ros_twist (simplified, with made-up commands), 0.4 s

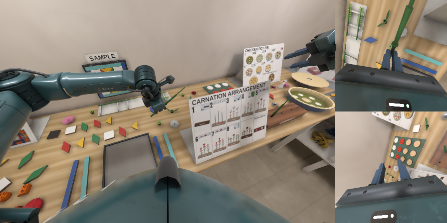R 563 -491 356, 79 9 -61, -42 -66 -63, 35. L 487 37 171, 36 -13 -92, -87 -42 -28, 7. Base. Head 0 46. Camera 110 -2 537, 70 0 -72, 0 -100 0

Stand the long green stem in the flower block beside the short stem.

right_twist: {linear: {x: -0.001, y: 0.001, z: 0.001}, angular: {x: 0.00, y: 0.00, z: 0.00}}
right_gripper: {position: 0.035}
left_twist: {linear: {x: 0.000, y: 0.000, z: 0.000}, angular: {x: 0.00, y: 0.00, z: 0.00}}
left_gripper: {position: 0.000}
cmd_vel: {linear: {x: -0.007, y: 0.112}, angular: {z: 0.422}}
head: {pan: 0.00, tilt: 0.00}
